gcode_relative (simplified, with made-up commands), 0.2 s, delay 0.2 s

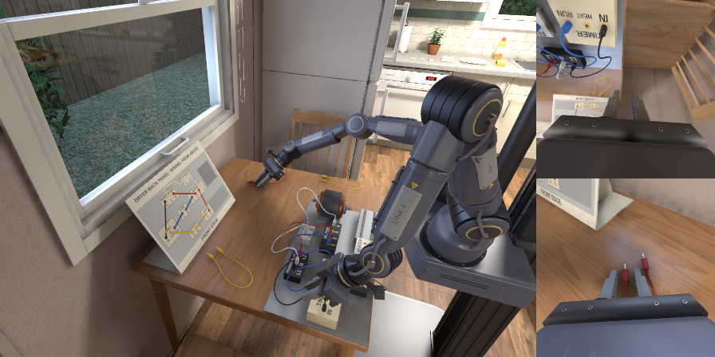R 773 -185 16, 56 52 -65, 69 -73 1, 29. L 394 413 177, 60 0 -80, 0 100 0, 22. Base. Camera 328 902 837, 28 -78 -56, -93 -35 2

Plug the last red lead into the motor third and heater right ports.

T1 G91 G1 X0.0 Y0.0 Z0.0 A0.0 B0.0 C0.0 S0.0
